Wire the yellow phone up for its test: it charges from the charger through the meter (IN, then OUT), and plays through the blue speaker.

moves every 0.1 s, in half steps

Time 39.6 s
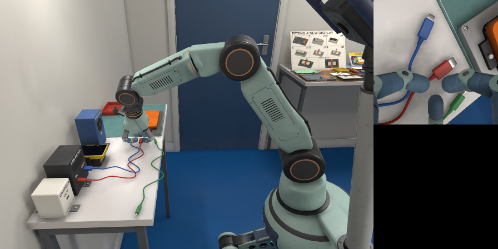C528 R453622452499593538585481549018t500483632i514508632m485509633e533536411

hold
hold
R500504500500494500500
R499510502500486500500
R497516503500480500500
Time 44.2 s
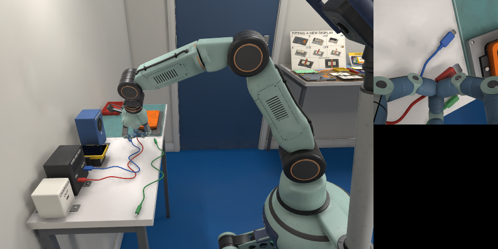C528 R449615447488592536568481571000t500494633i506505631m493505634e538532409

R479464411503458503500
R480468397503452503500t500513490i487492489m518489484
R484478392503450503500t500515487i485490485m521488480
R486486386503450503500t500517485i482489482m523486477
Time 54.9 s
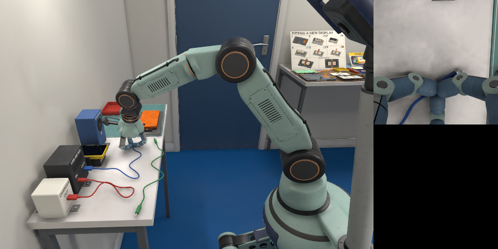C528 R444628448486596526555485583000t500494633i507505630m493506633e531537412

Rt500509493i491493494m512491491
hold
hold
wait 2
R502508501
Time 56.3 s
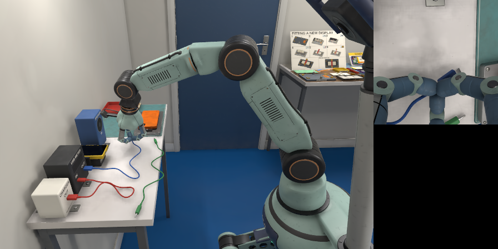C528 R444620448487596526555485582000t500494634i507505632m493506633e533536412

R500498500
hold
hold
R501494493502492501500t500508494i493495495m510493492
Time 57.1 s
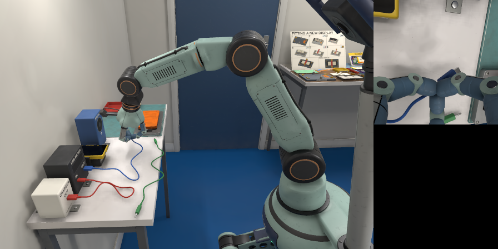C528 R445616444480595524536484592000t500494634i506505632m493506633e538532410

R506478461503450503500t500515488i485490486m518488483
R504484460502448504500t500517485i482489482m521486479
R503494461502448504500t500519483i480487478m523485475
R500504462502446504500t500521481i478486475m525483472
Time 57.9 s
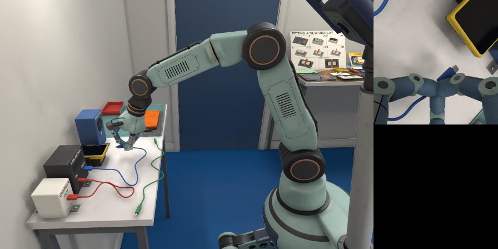C528 R444616427464593505465482592000t500495633i505504632m494506633e546528407

R477514487500478503500t500522479i476485471m527482469
R479508491499486502500t500519483i480487477m524484475
R484504495t500516487i484489483m520486481
R491502498t500513490i488491488m516488486
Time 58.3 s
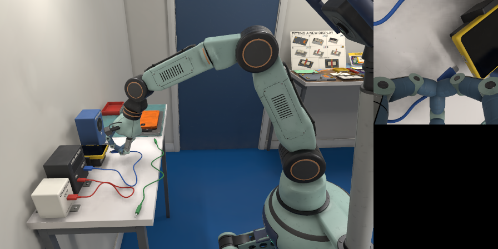C528 R439618425462593501456481588000t500495633i505504632m494506633e542530408

hold
hold
hold
R498498496501502506500
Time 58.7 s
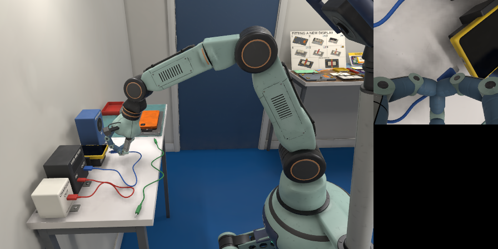C528 R439619425462593501456481588000t500495634i505504633m494506633e542530408

R493498492501504508500
R493498492499504507500
R494500498
R494500501
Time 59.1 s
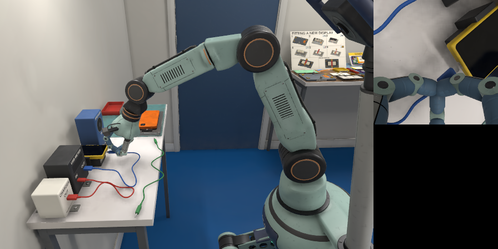C528 R438618424458591501459480589000t500495634i505504633m494506633e543529408

R494500501
R494500501
R494500501
R493500499
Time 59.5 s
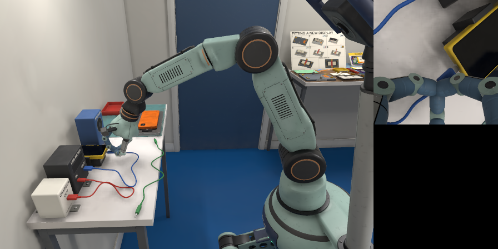C528 R436618424458591501459480589000t500495634i505504633m494506633e542530408

R493502499
Rt500515487i485490484m519487482
Rt500518485i482489481m521486479
Rt500520483i480487477m524484475
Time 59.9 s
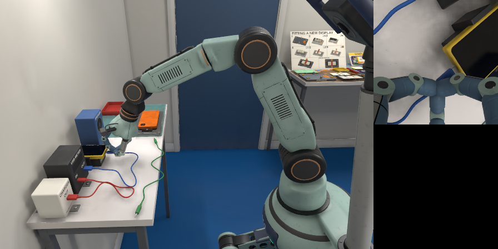C528 R436618424458591501458480589000t500495634i505504632m494506633e541530408

Rt500521480i478486473m526483471
Rt500524477i475484468m528481465
R492502501
R487502500
R484502500
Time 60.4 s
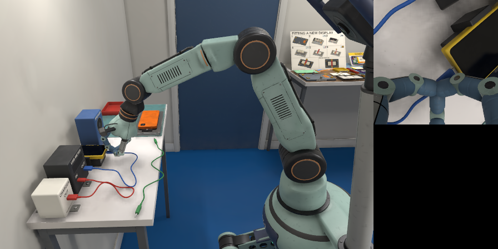C528 R435618424458591501458480589000t500495633i505504632m494506633e541531408

R480504499
R479504501
R477502500
R476504498
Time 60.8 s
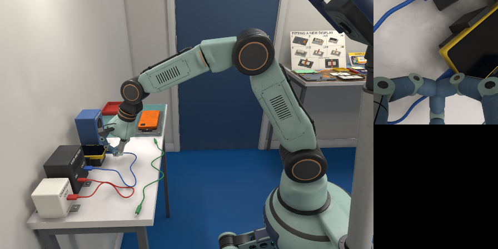C528 R434619424459591501458480589000t500495633i505504632m494506633e539532408

R473506499
hold
hold
R480504499
R488502498
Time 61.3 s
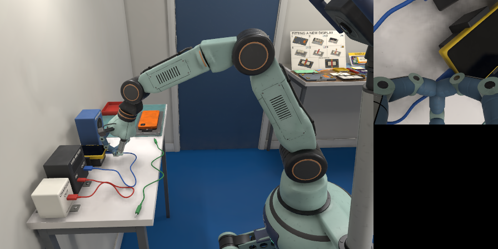C528 R434619424458591501458480589000t500495633i505504632m494506633e539531408

R496500499
R503500500
R506500499
hold
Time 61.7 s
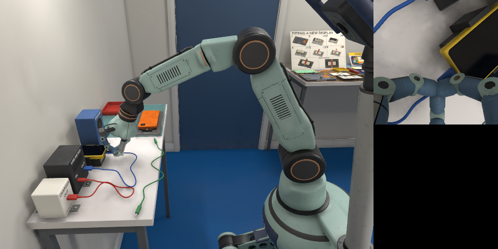C528 R435619424458591501459479589000t500495633i505504633m494506633e541531408

R503500500t500521480i478486473m526483471
Rt500520482i479486475m525483473
Rt500518484i481487479m523484477
Rt500520482i479486475m525483473
Rt500521481i478486474m526483472
Rt500514486i484489481m519487479
Rt500500495i497497494m505495493
Rt500489499i508503500m493501499
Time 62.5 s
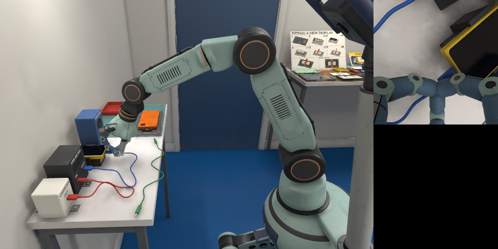C528 R435619424458591501459479589000t500493632i506504631m494506632e541531408

Rt500488500i509504501m491503500
R504498501t500490501m490504501
R504496501t500497500m495502501
R516486503501506498500m499501500
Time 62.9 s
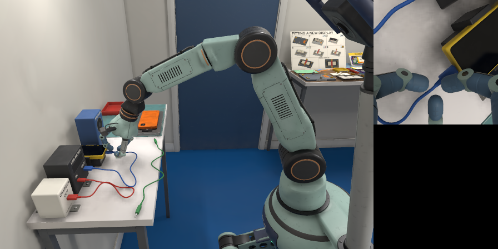C528 R436618424458591502459480589018t500483633i514508633m485508633e542530408

R531474507501514498500m501500500
R544464515500526500500
R554462526498540499500
R555470534498550499500
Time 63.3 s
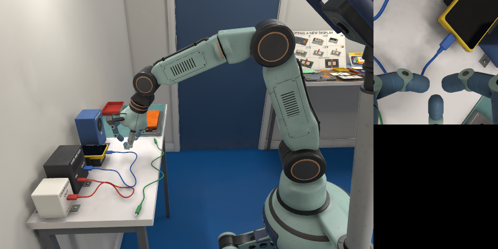C528 R446610428460591511481480596017t500483632i514508633m486508633e551526406

R555480540500556500500
R557494544501560498500
R556506545500560497500
R553518545498560499500
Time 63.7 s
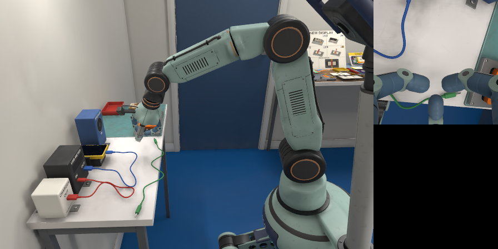C528 R459610438469591527524480595017t500483632i514508633m486508632e558523405

R553526545500558497500
R545532544501552498500
R531536538500544500500
R520536529500534500500
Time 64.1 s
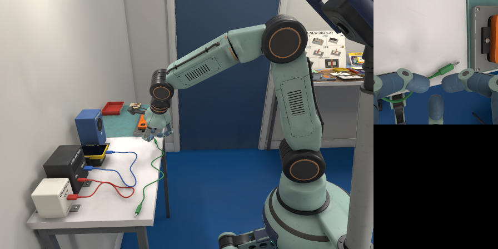C528 R468617447481591536557480580017t500483632i514508633m486508632e557523405

R510536523501526498500
R503528515501516498500
R500520510500510500500
hold
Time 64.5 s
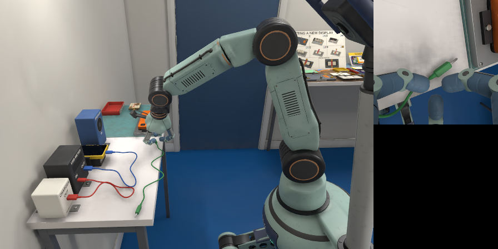C528 R469622451486591538565480573017t500483632i514508633m486508632e553525407

hold
R500500500
hold
R500502500
R500508500498502499500
R497514500
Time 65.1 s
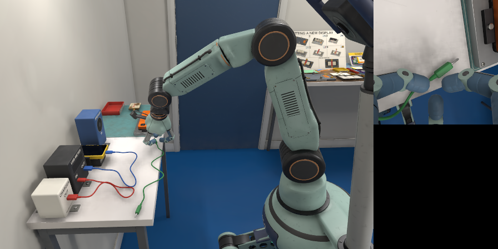C528 R469623451486591538566480572017t500483632i514508633m486508632e552525407

R495518503
R496522505500502500500
R496520505
R497514503
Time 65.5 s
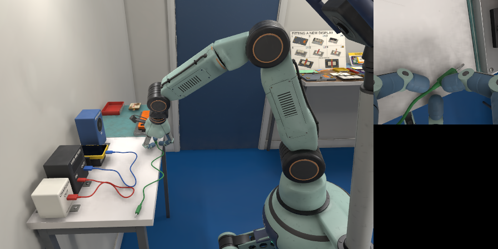C528 R468628452487592538567480572017t500483632i514508633m486508632e549527408

R500508503
R500506503
hold
Rm499500501
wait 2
R499508502t500504501i496498501m503498501
hold
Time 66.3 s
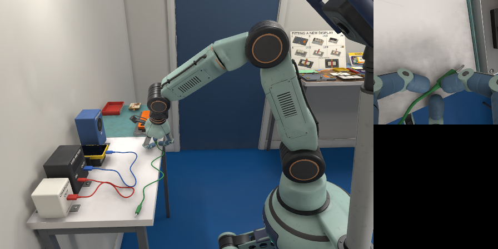C528 R468628452486591538567480572015t500485632i514508632m487508632e548527408

R499510502t500504501m503498501
R500512500t500505500i496498501m504497500
Rt500505500m504497500
R501514498t500505500i501500501m504497500
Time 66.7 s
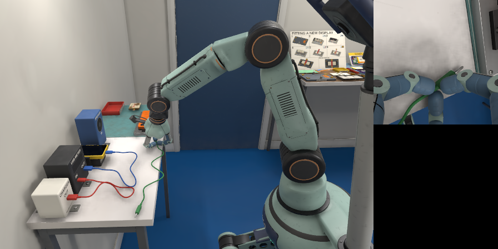C528 R468628452486591538567480572007t500491633i512508632m491505633e548527408

Rt500505500m505497500
Rt500506499m501499499
R500514500t500506499i501500501
Rt500504497i497498499m504496497
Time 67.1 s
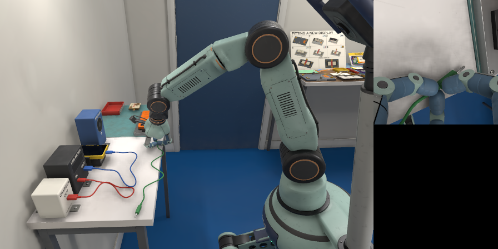C528 R468628452486591538567480572005t500495634i513509631m492507633e548527408

Rt500506495i493495496m508493494
R503514503t500508493i490493494m512491491
hold
hold
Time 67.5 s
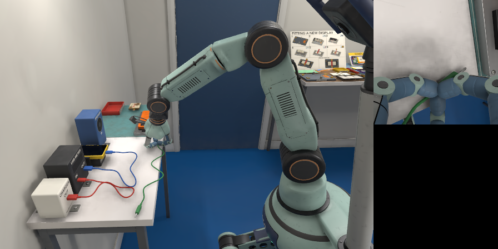C528 R468628452486591538567480572000t500496632i508506628m493507632e548527408

Rm511491492
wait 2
Ri496497498
R502506501
R502498501
R502488501
R502476501i495496497m512491491
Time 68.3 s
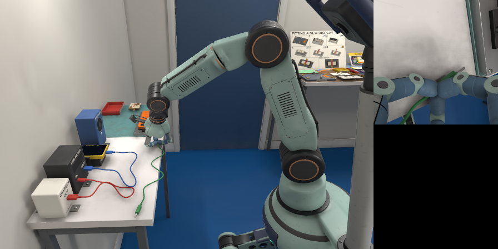C528 R468627452487592538567480572000t500495633i508505629m493507633e549527408

R500468500t500506496i498498499m509493494
R500468500t500504497i501500500m506494496
R500476500
R500484500m507494496
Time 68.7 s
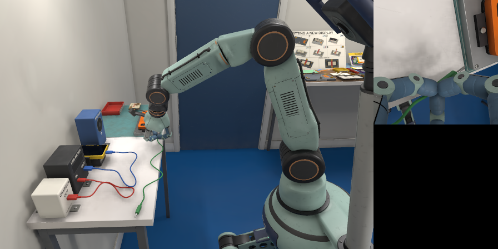C528 R468621452487591538567480572001t500495633i509506629m492506633e551526407

R500492500i499499500
hold
hold
hold
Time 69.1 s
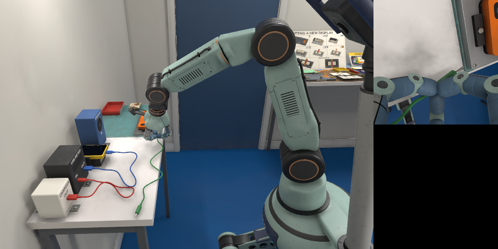C528 R468620452487591538567480572001t500494634i509505630m492506634e552525407

Rt500506496
R496498499500498500500t500507495i497498498m509493493
R491496495499490502500t500511492i493496495m514490489
R485492490499480504500t500513489i490494492m517489485
